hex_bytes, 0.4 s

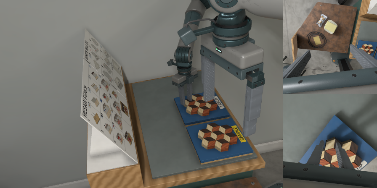R 114 891 1224, 0 100 0, 79 0 62, 39. L 133 406 504, 0 100 0, -39 0 92, 128. Base. Camera 955, -7 56 83, 99 13 0

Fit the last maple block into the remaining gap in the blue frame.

7FD7FA46A80D8118033F5800800800800800800000800800800
